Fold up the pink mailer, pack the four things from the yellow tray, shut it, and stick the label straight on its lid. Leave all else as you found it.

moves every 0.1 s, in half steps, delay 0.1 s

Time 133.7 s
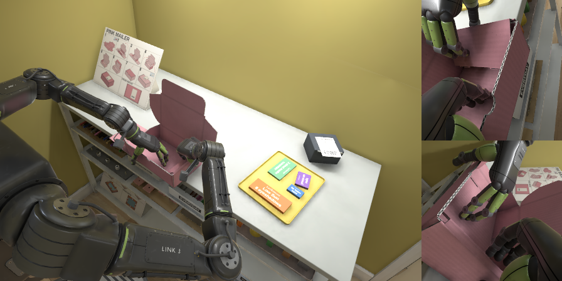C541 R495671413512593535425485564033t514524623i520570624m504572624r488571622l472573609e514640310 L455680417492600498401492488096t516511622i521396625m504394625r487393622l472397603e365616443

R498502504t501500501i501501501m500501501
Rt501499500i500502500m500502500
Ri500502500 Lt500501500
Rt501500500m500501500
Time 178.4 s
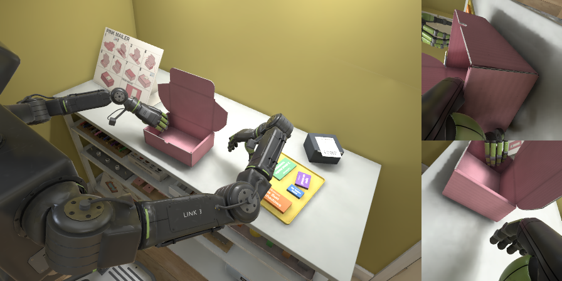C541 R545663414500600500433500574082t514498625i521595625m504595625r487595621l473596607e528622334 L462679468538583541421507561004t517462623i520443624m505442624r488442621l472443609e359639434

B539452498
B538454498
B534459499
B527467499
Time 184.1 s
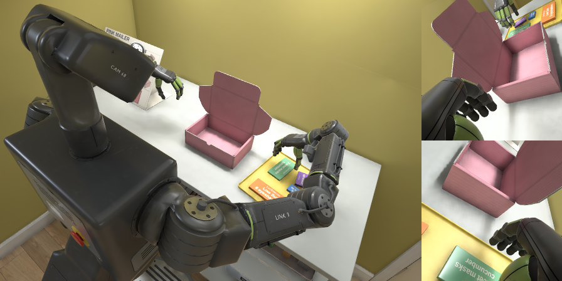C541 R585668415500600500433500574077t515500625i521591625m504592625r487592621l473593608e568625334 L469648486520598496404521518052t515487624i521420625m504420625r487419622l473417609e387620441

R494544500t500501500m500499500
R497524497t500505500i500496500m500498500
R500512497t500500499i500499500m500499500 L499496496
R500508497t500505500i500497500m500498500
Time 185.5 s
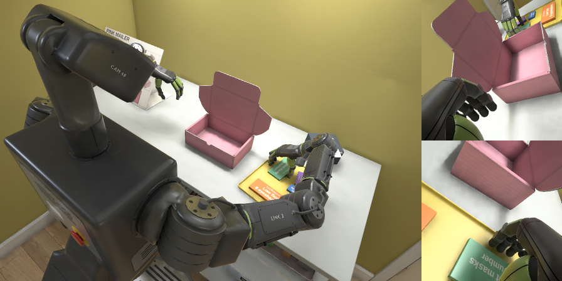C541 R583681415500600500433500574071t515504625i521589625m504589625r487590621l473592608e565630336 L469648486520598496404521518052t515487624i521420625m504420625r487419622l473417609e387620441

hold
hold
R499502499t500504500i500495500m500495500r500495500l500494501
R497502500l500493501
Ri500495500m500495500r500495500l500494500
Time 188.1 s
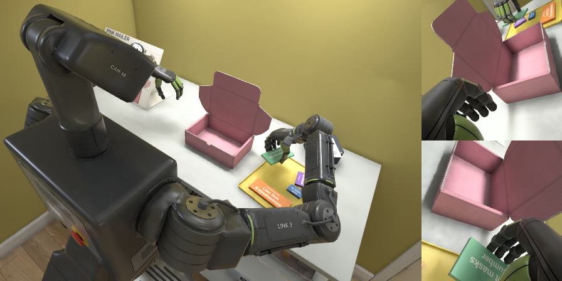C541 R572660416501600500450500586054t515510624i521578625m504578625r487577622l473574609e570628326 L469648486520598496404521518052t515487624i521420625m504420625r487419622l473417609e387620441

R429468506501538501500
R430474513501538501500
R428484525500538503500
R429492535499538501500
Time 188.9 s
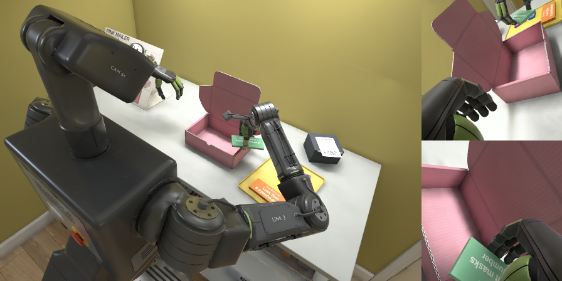C541 R542653426500600500503500600054t515510624i521578625m504578625r487577622l473574609e566630335 L469648486520598496404521518052t515487624i521420625m504420625r487419622l473417609e387621441

R435498544500538500500
R437500544500538500500
R443506547500538500500
R451514550500538500500
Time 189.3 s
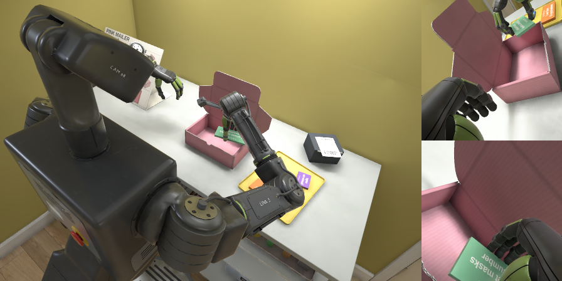C541 R528653437500600500531500595054t515510624i521578625m504578625r487577622l473574609e555631350 L469648486520598496404521518052t515487624i521420625m504420625r487419622l473417609e387620441

R460518554500536500500
R465520551501534499500
R479512530503522500500
hold
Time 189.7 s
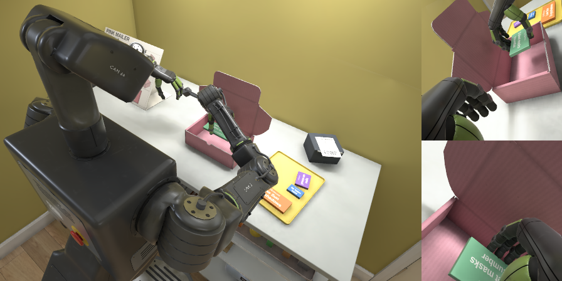C541 R519657449500600499556500583054t515510624i521578625m504578625r487577622l473574609e541630363 L469648486520598496404521518052t515487624i521420625m504420625r487419622l473417609e387620441

hold
hold
Rr500498499
R499498499
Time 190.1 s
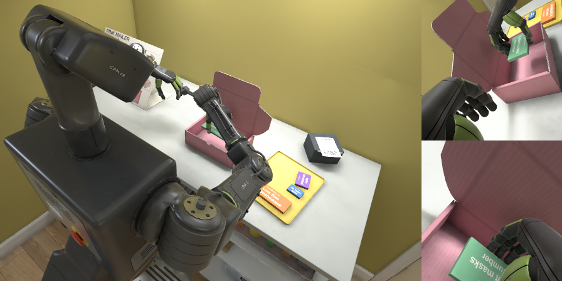C541 R518658450500600500559500581054t515510624i521578625m504578625r487577622l473574609e539631364 L469648486520598496404521518052t515487624i521420625m504420625r487419622l473417609e387620441

R499512499
R501538499
R503560497e495522491
R502564496e493524490
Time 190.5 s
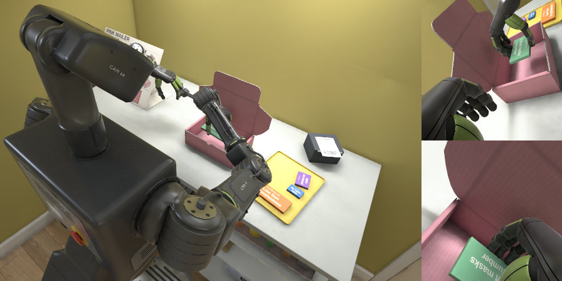C541 R518662450500600500558500581054t515510624i521578625m504578625r487575621l473574609e539632364 L469648486520598496404521518052t515487624i521420625m504420625r487419622l473417609e387620441

R500564497e491526490
R500564497e489524491
R500554497
R500536497
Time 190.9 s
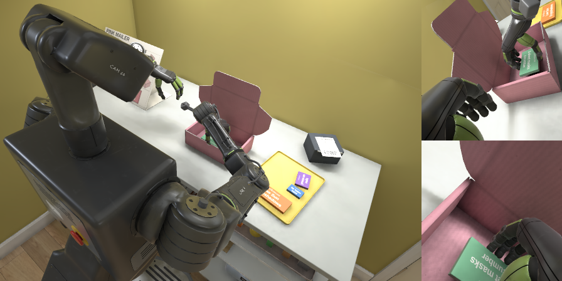C541 R518676450500600500558500581054t515510624i521578625m504578625r487575621l473574609e538638361 L469648486520598496404521518052t515487624i521420625m504420625r487419622l473417609e387620441

R500518497t500506500i500497500m500498500
Rt500501500i499500500m500501500
Rt500498500i500502500m500502500r500502500l500502500
Rt500496500i500504500m500504500r500505500l500505500
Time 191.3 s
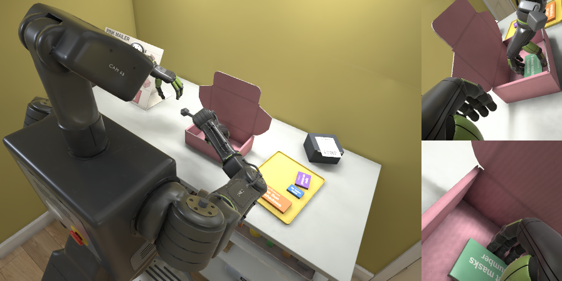C541 R518681450500600501558499581055t515509624i521579625m504579625r487575620l473574609e537640360 L469648486520598496404521518052t515487624i521420625m504420625r487419622l473417609e387620441

Rt500494500i501508500m500509500r500512501l500513500
Rm500510500r500512501
Rt500495500i500506500m500509500r500507501
Ri500504500m500507501
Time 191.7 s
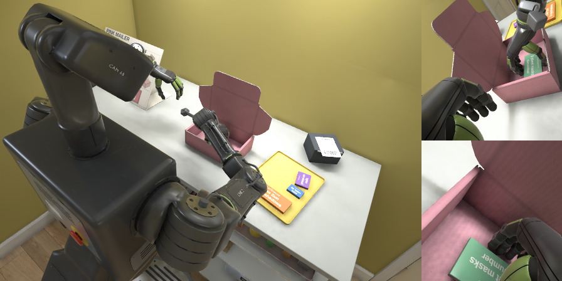C541 R518681450500600501558500581066t515505625i521586625m504585625r487586621l473587609e537640360 L469648486520598496404521518052t515487624i521420625m504420625r487419622l473417609e387620441

hold
Rt500499500i500501500m500503501l500502500
Rt500506500i500497500m500499500
Rt500511500i500494500m500497500
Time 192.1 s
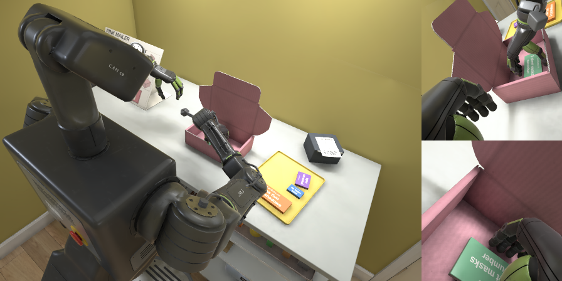C541 R518681450500600501558499581072t515503624i521590625m504589625r487588622l473589609e537640360 L469648486520598496404521518052t515487624i521420625m504420625r487419622l473417609e387620441

Rt500514500i500493500m500496500
R502478496i500495500
R502434496t500507500i500499500
R503398494t500500499i500498500m500497500r500489500l500490500
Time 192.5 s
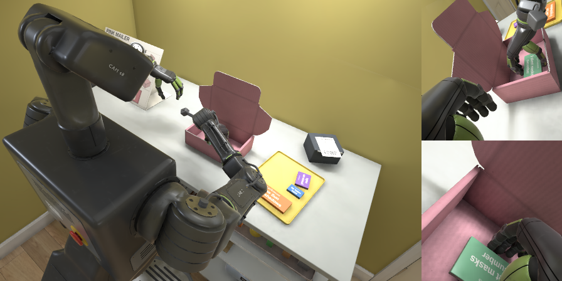C541 R518680450500600500558500581057t515513625i521583625m504585625r487588622l473590609e537639360 L469648486520598496404521518052t515487624i521420625m504420625r487419622l473417609e388620441

R506388486t500492500i500504500m500502500r501500500l500496501
R520404465499502499500e531462501
R539428439499504499500t500494500i500505500m500504500e549478477
R561454425500506500500t500496500i500503500m500503500r500503500l500506499e560496456
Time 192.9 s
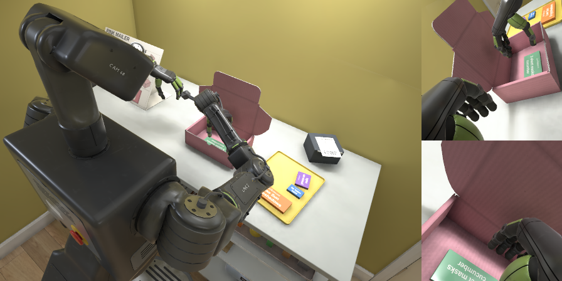C541 R520659447500600500559500581063t515508625i521586625m504586625r488586622l473585610e542632362 L469648486520598496404521518052t515487624i521420625m504420625r487419622l473417609e387620441

R577478424499506501500t500497500i500503500m500503500r500502500l500506498e562504440
R586492428499506501500t500497500i500503500m500503500r500503500
R589496431500506500500
R589500434500506500500t500498500i500502500m500502500r500502500l500502499
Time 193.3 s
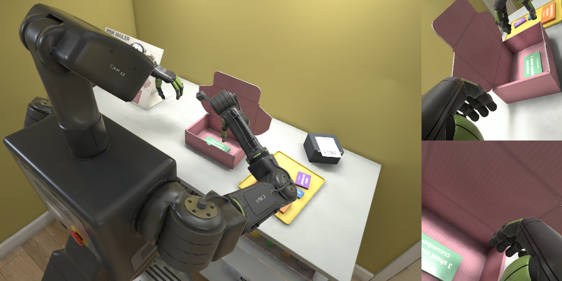C541 R535653432500600500562500578071t515504624i521590625m504590625r488590622l473591608e555632350 L469648486520598496404521518052t515487624i521420625m504420625r487419622l473417609e387620441

R589500434500506500500
R581504428499506501500t500498500i500502500m500502500r500502500l500502499
R568512418499506501500e539502412
R553522407500506500500t500498500i500502500m500502500r500502500l500502500e532504402
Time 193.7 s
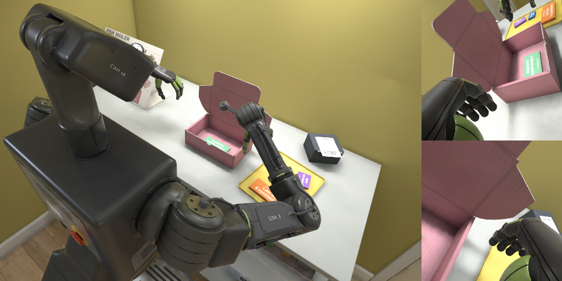C541 R553653418500600500566500575075t515502624i521592625m504592625r488592622l473593607e565634333 L469648486520598496404521518052t515487624i521420625m504420625r487419622l473417609e387620441

R539530401500506500500e524506396
R531532398500506500500t500498500i500502500m500502500r500502500l500501500
R530534399500506500500
R523526422t500499500
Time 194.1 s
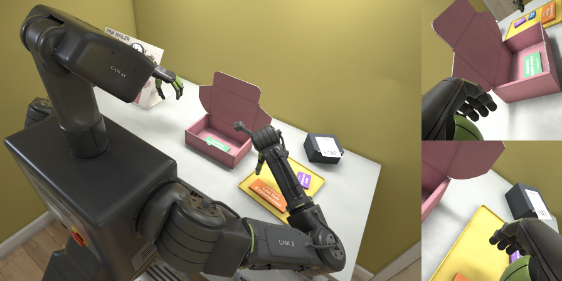C541 R563659397500600501569499572079t515500624i521594625m504594625r488594622l473596607e570634310 L469648486520598496404521518052t515487624i521420625m504420625r487419622l473417609e387620441

R510512461
hold
hold
hold
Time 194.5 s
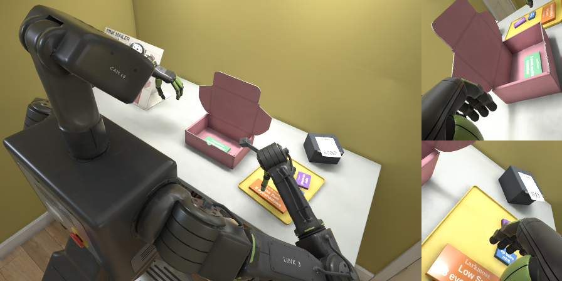C541 R566663387500600501570499571081t515499624i521595626m504595625r488595622l473596607e571633298 L469648486520598496404521518052t515487624i521420625m504420625r487419622l473417609e388620441

hold
R506524500500502500500t500504500i500496500m500496500r500496500l500497501
R510552502i500498500m500498500r500494500l500495502
R508564503t500504500i500496500m500495500r500497500l500497501
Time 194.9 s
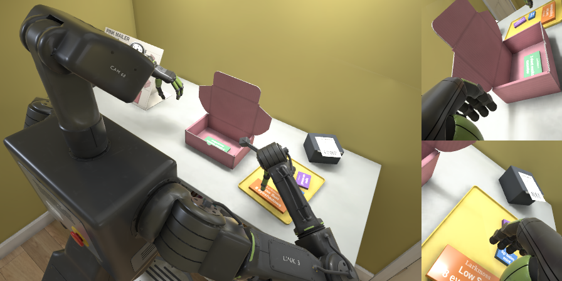C541 R566665388500600500570500571079t515500624i521594626m504594625r488594622l473595607e571634298 L469648486520598496404521518052t515487624i521420625m504420625r487419622l473417609e387620441

R507560502t500503500i500499500m500499500r500498500l500498501
R503544500t500507500i500496500m500497500
R500524497t500502500i500499500m500499500
R499514499t500506500i500496500m500497500
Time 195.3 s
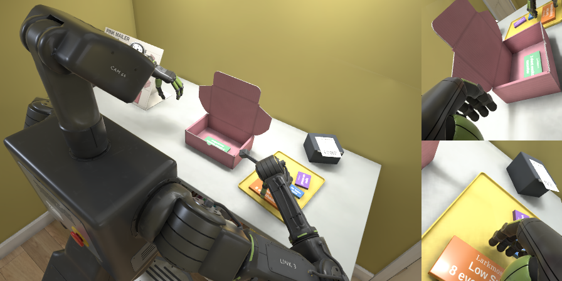C541 R568677388500600500571500571070t515505624i521590625m504590625r488590622l473591608e568638296 L469648486520598496404521518052t515487624i521420625m504420625r487419622l473417609e387620441

R501514499500502500500t500498500i500499500m500499500
R503512500t500497500
R501508501t500497500i500501500
R500504500
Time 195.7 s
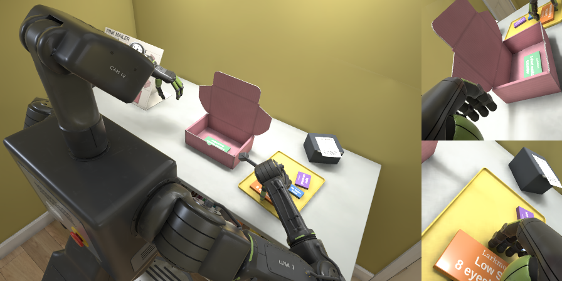C541 R568681388500600500571500570067t515506624i521588625m504588625r488590622l473591609e568640296 L469648486520598496404521518052t515487624i521420625m504420625r487419622l473417609e387620441

Ri500501500
Rm500502501
hold
Rt500505500i500496500m500496501r500496500l500495501
R496504496m500495501
R495502494i500496500m500495500r500496500l500496500
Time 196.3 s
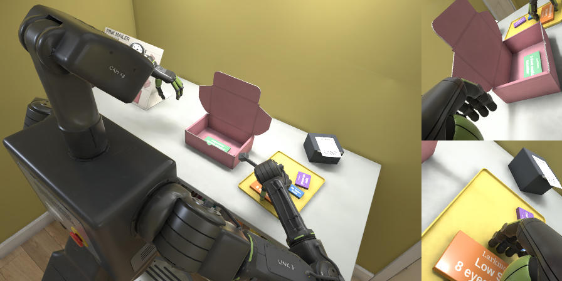C541 R568681389501600501571499570067t515505624i521587626m504587625r488589622l473589609e567640296 L469648486520598496404521518052t515487624i521420625m504420625r487419622l473417609e388620441

Rt500505500i500495500m500495500r500496500l500497500
Rm500495500r500495500l499497500
Rt500505500i500495500m500495500r500495500l499496500
Rt501500500i500499500m500495500r500495500
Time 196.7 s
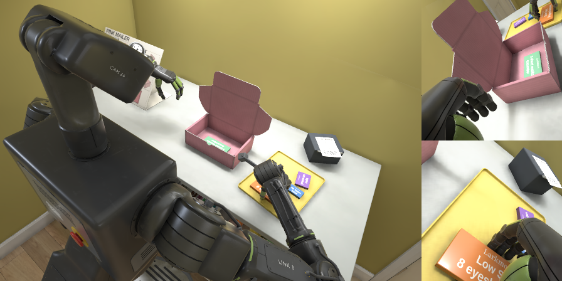C541 R568681388501600501571499570058t515510624i521582626m504582625r488583622l473583610e567640296 L469648486520598496404521518052t515487624i521420625m504420625r487419622l473417609e388620441

Rm500495500r500495500l500497500
Rt501504500i500498500m501500500l500497500
Rt500510500i500496500m500501500r500499500
Rt500515499i500494500m500499500
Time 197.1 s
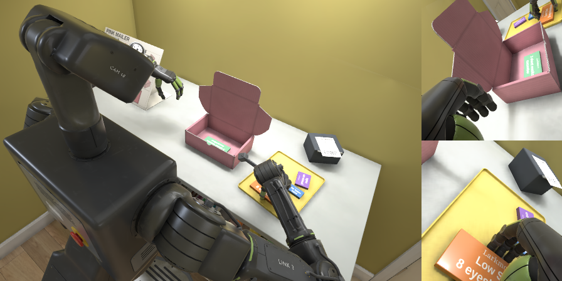C541 R568681389501600501571499570057t515509624i521581626m504579625r488578622l472579610e567640296 L469648486520598496404521518052t515487624i521420625m504420625r487419622l473417609e388620441

Rt499513499r500499499
Rt499513499i500493499m500496500l500499500
Rt499512499i500492499
Rl500499500
hold
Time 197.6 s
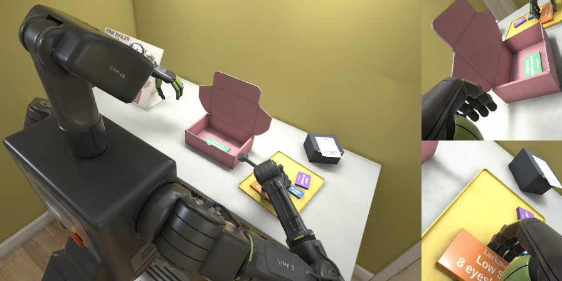C541 R568681388500600501571499570054t515512625i521580625m504580625r488579621l472577609e567640296 L469648486520598496404521518052t515487624i521420625m504420625r487419622l473417609e388620441

R499496496
R499462496e511482506
R497422503e518470519
R492408524500498500500
R481420547500496500500
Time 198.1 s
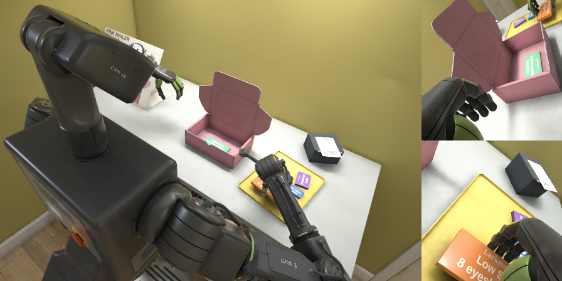C541 R567673389500600500571500570054t515512624i521580625m504580626r488579621l472577609e569636297 L469648486520598496404521518052t515487624i521420625m504420625r487419622l473417609e388620441

R473436568500494500500
R468450581500494500500
R465460584499494499500
R461462582500494500500
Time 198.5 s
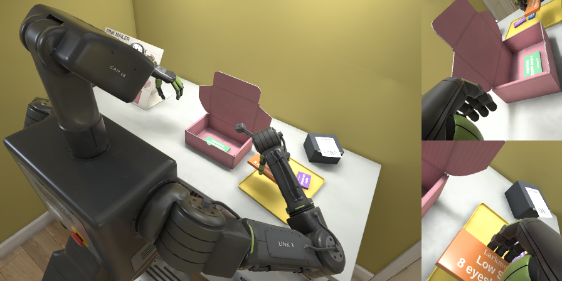C541 R562659402500600500569500573054t515512624i521580625m504580626r488579621l472577609e569635315 L469648486520598496404521518052t515487624i521420625m504420625r487419622l473417609e387620441

R450468576501494499500
R438478568501494499500
R425488561501494499500e466492578
R421494556500494500500e463492572
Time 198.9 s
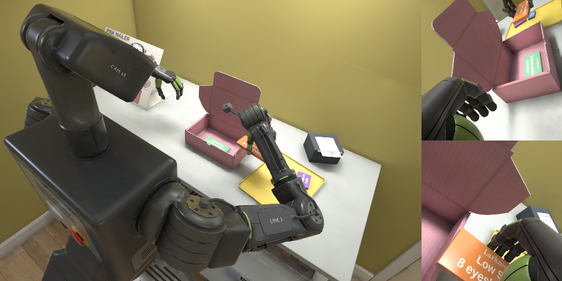C541 R552653419500600500565500576054t515512624i521580625m504580626r488579621l472577609e564633335 L469648486520598496404521518052t515487624i521420625m504420625r487419622l473417609e387620441

R419498553500496500500e456494570
R419498553501496501500
R424504556503494500500
R430510562501494499500
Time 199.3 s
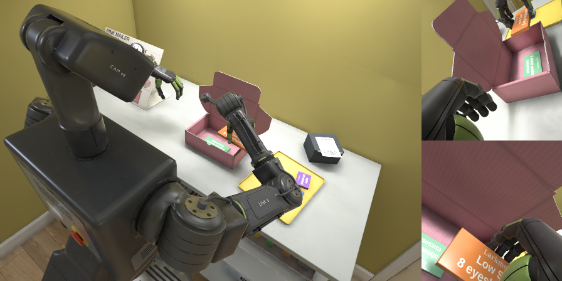C541 R534653432500600499563500578054t515512624i521580625m504580626r488579621l472577609e554632350 L469648486520598496404521518052t515487624i521420625m504420625r487419622l473417609e387620441

R436518570500494500500
R448522567501494501500
R470516541
hold
